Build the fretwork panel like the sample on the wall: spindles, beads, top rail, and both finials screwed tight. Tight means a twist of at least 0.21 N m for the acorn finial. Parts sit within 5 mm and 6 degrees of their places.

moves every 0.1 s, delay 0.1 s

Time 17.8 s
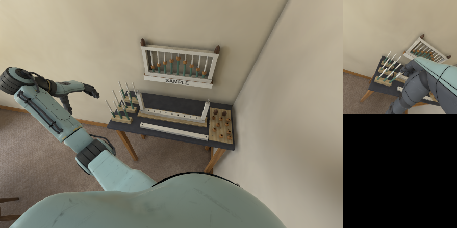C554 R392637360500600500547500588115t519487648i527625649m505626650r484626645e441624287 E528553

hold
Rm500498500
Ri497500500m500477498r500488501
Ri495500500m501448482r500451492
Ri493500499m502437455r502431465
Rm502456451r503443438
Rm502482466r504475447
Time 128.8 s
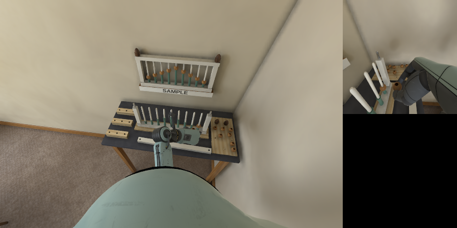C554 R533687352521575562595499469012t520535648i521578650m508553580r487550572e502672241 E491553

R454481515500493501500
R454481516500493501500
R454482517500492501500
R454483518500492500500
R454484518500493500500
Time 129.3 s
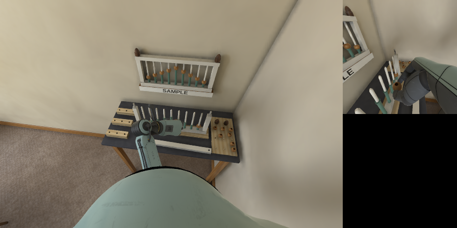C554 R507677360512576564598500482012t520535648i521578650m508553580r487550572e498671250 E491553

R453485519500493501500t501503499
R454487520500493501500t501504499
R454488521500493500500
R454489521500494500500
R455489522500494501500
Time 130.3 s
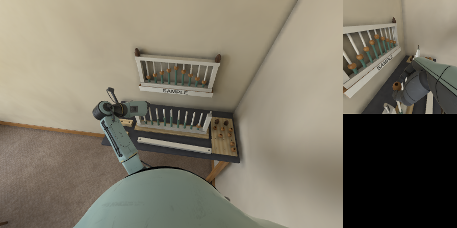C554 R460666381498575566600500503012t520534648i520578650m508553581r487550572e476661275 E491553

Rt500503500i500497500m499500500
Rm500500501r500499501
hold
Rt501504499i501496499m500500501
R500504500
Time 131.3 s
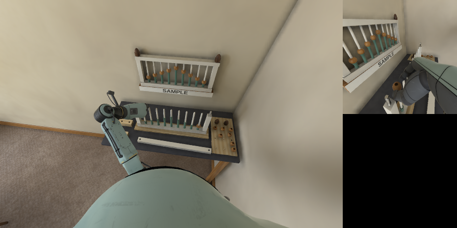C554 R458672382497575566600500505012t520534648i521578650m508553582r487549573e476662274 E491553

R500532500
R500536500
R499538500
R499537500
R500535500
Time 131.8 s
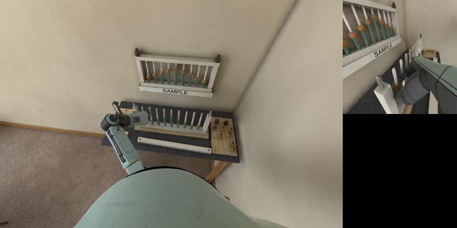C554 R458692382497575566600500504011t520536648i521579650m508553582r487549573e479664271 E491553

R500533500
R500525500
R500516500
R500507500
hold
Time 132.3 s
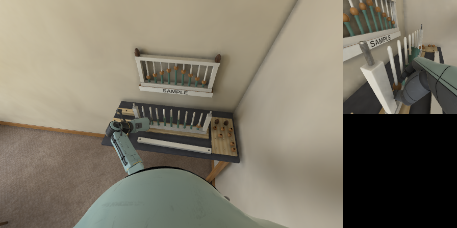C554 R458705382497575566600500505011t520535648i521578650m508553582r487549573e479664270 E491553

hold
hold
R500502501t500502500i500498500
Rt501500500i501500500
Rt500499500i500501500
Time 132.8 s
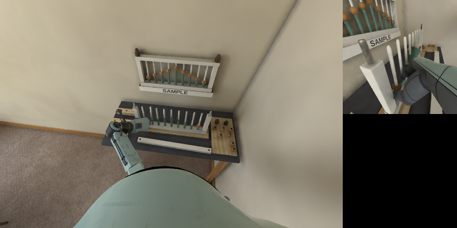C554 R458705382497575566600500505011t520535648i521578650m508553582r487549573e479664270 E491553

hold
Rt500498500i499502500
R500501498
R501500485
R503499473t500498500i499503500
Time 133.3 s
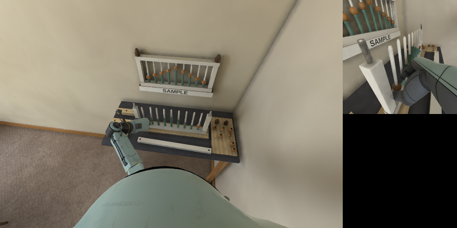C554 R458705380497575566600500505013t520533648i521579650m508553582r487549573e479664269 E491553

R508497472m500500502r500500501
R516498478500501500500i500501500m500500503r500499504
R529500487501502500500i500499500r500499505
R540502494501503500500i500499500m500500503r500499505
R548503496501504500500r500500503
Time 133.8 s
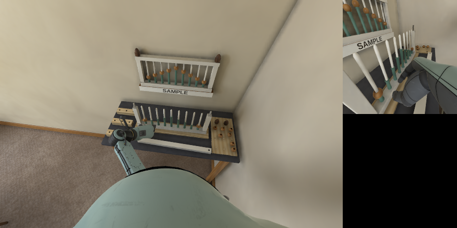C554 R469705369498575566600500503015t520532648i521581650m508552584r487548577e487669258 E491553

R552503495501504500500m500500503
R553502494502504499500m500500503
R553502494502504499500
R553503494502504499500m500500502
R553503495502504499500
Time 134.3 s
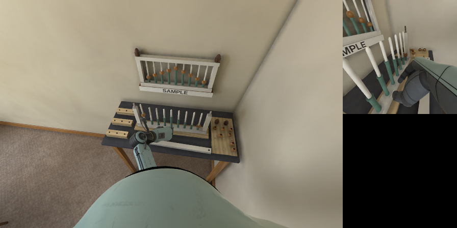C554 R497706367503574568600500496015t520532648i521581650m508552589r487548579e498672248 E491553

R554502495502504499500
R554502495501505499500
R553502494501505500500r500500501
R553503495502504500500
R553503495502504499500
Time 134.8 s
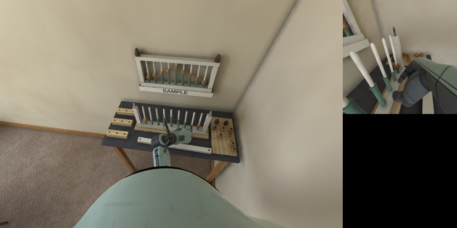C554 R527708364507572569599501489015t520532648i521581650m508552589r487548580e502672240 E491553

R553502495501504499500
R553502495501505499500
R554503495502505499500
R554503495502504499500
R553502495501504499500
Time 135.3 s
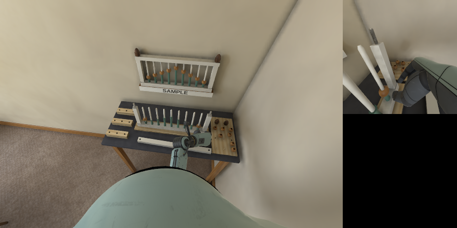C554 R557709361512570570598501482015t520532648i521581650m508552589r487548580e503672239 E491553

R553502495501505499500
R550504496501505499500
R538508497501503499500
R524510498501502499500
R511507499
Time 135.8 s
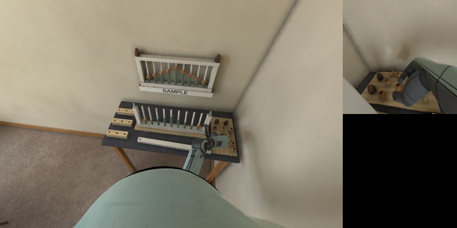C554 R582712359517568571597500476015t520532648i521581650m508552589r487548580e506672244 E491553

R503502500
hold
hold
hold
hold
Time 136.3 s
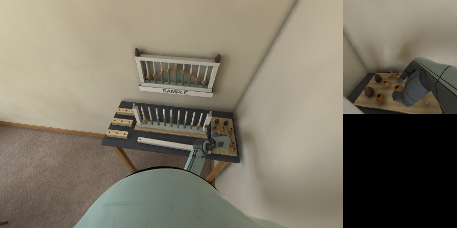C554 R584713359518568571597500475015t520532648i521581650m508552589r487548580e506672245 E491553

hold
hold
R505507504t499497501i499502500
R511513506t499496501i499503500
R510516505
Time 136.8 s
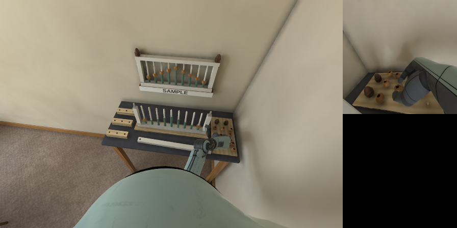C554 R586715360518568571597500475017t520531649i520582650m508552589r487548580e507672246 E491553

R505515503t500498500
R501511501
R500506500
hold
R500501500
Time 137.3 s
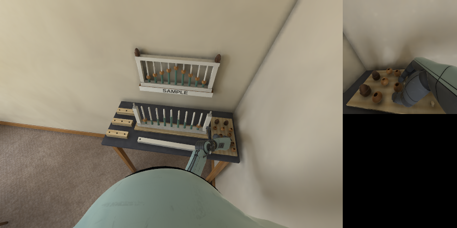C554 R588721361518568571597500475021t519528649i520584650m508552590r487548580e509672249 E491553

hold
hold
hold
Rt499504500i500497500
R500501500t500506500i501494500
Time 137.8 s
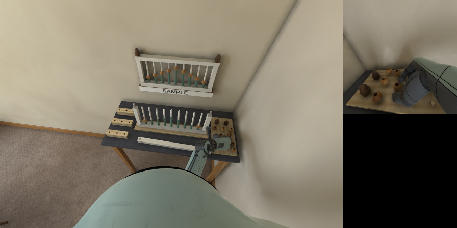C554 R588722361518568571597500475021t520528649i520584650m508552590r487548580e509672249 E491553

Rt500506500i501494500
Rt499506500i501494500
Rt499501499i500498499
Rt499505498i500495498m500500499r500500498
Rm500500496r500500496
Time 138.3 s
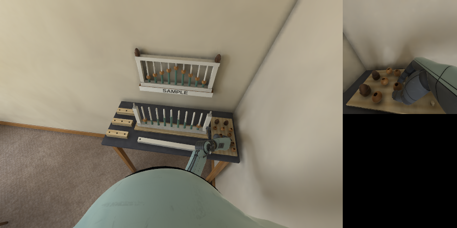C554 R588722361518568571597500475013t521533649i521578650m508552589r487548580e509672249 E491553

R500498500
R500486500i500497500m500500496r500500497
R499473500m500500497r500501497
R494472500m500500497
R488476499
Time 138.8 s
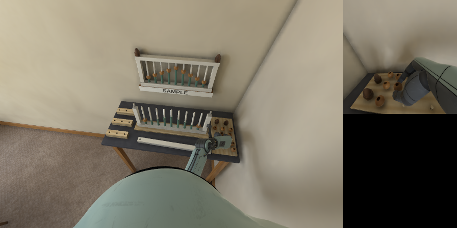C554 R587714361518568571597500475013t520533648i520578650m508552584r487549574e508672248 E491553

R480473499500499500500
R472468498500498500500
R467465497500498500500
R466464498500498500500t501504500i501495499m500500499r500500499
R465466498500498500500t501505499i501494498r500500498
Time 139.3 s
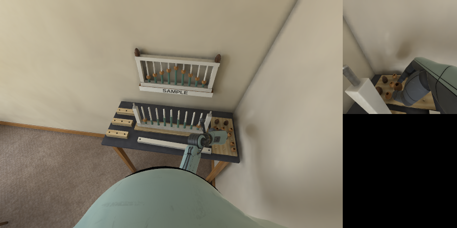C554 R573697359517568571597500477013t520533648i520578650m508552583r487549574e505672243 E491553

R464467498500498500500t501506499m500500498
R464467500500498501500r500501499
R463468503500498501500
R464469511500497500500
R466470518500496500500
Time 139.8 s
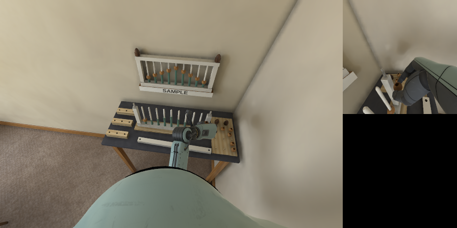C554 R553679359515568571598500480012t520533649i521577650m508552580r487550572e503672241 E491553

R469471524500496500500
R472474526500496500500
R479483522500497501500t500505499i500496500
R487492515500497501500
R494498507m500500501
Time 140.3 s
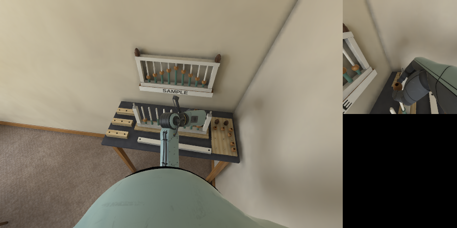C554 R539666371510569572599500486013t520533649i520578650m508552580r487550572e503671254 E491553

Rr500499501
R500500500
hold
Rm500500501
R500505500
R501510500
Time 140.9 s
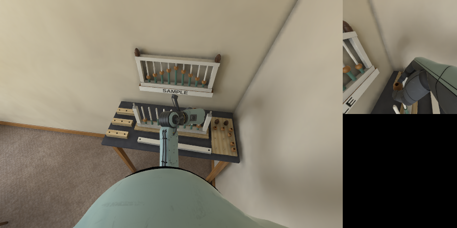C554 R537666372509568572599500487012t520533649i520578651m508552582r487549573e502671256 E491553

R501513500
R500516500
R499523500
R500531500
R500536499
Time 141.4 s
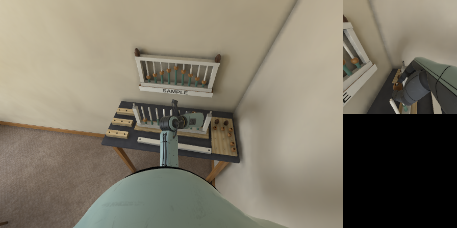C554 R538677372509569572599500487012t520533649i520578651m509552582r487549573e502671252 E491553

R500538499
R500538499
R500536500
R500528500
R500518500
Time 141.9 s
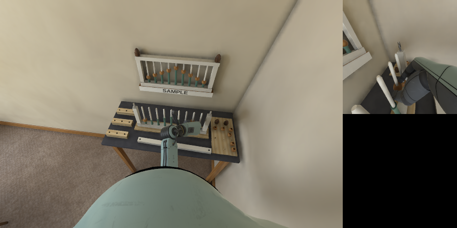C554 R538697372509568572599500487012t520533649i520578651m509552582r487549573e502672247 E491553

R500508499
hold
R500500500
hold
Rt501503500i501496499
Rt500501500i500499500
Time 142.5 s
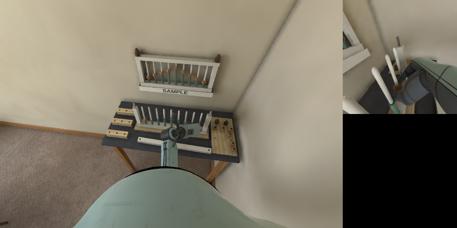C554 R538700372509568572599500487012t520533649i520578651m509552582r487549573e502672246 E491553

R500501500t500499500i500501500
hold
Rt500499500i500501500
Ri500501500
R499500497t500498500i500502500
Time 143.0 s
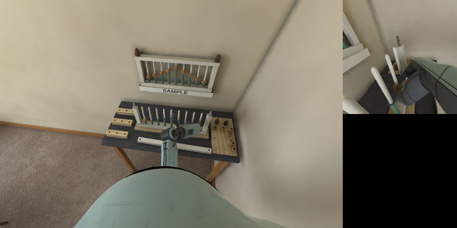C554 R538700372509568572599500487015t520532649i520579651m509552582r487549573e503672246 E491553

R498499485
R497497474t500499500i500502500m500500503r500499503
R501498471501501500500t499501500m500499504r500499505
R509500475501502500500i499500500m499500505r500499505
R520503480500504500500r500500504
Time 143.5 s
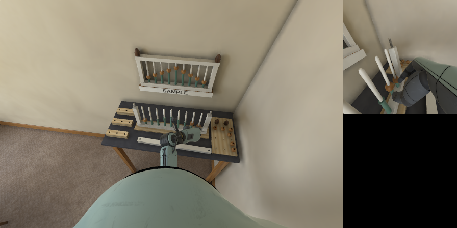C554 R537700363510568573599500487017t520530649i521582651m509552585r487548576e503672237 E491553

R529505484500505500500i500499499m500500503
R537507484500506500500m500501502
R542507482500508499500
R544507481500508499500
R545508481500508500500
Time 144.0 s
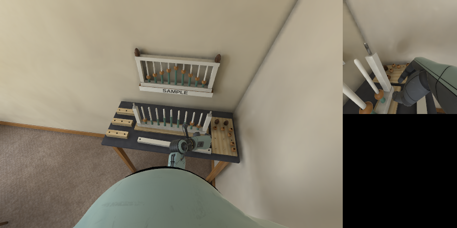C554 R555703353517568571597500477016t519531649i520581650m508552589r487548579e502672231 E491553

R544508482500508500500
R544508482499508499500
R544508481499509499500
R544507482500509499500
R544508483500508500500
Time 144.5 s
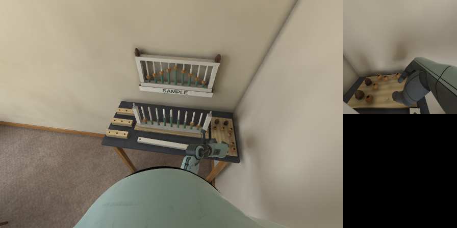C554 R580707342527568568593500463017t519531649i520581650m508553589r487548579e501672233 E491553

R541509483500508500500
R531511487500506499500
R519512493500504499500
R508508497
R502502499
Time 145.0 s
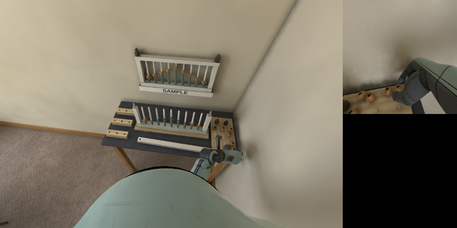C554 R599713335534568565588501453017t519531649i520581650m508553589r487548579e503672238 E491553

hold
hold
R506506502t500498499i499502500
R512513504t500497499i499503500
R510516503t500497500
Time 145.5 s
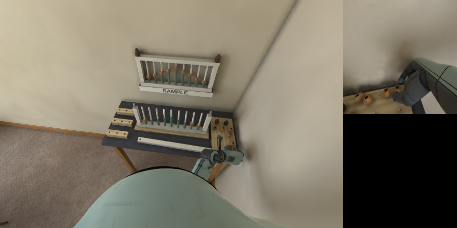C554 R601715335535568565588500453018t519530649i520582650m508553589r487548579e504672239 E491553

R505515501
R502510500
R500506499
R500503500
hold
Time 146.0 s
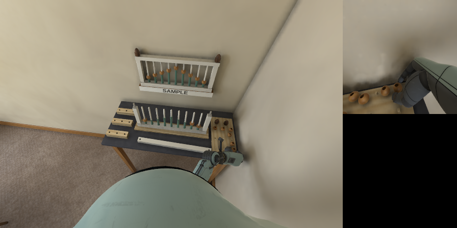C554 R604721335535568565588500453021t519528649i520584650m508553589r487548579e506672241 E491553

hold
hold
Rt500505500i500497500
R499501500t500506500i500496500
Rt500506500i500496500
Rt500505500i500495500
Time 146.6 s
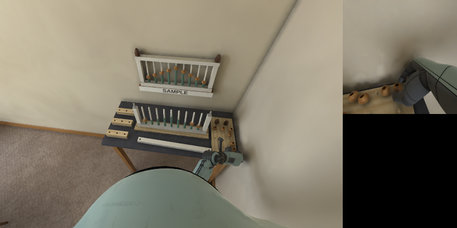C554 R604721336535568565588500453016t519532649i520582650m508553589r487548579e506672242 E491553

Rt500505500i501495500
Rt500500499i500499500
Rt500504499i501497499m500500499r500500499
R501498500i500496499m500500496r500500497
R500485500r500500496
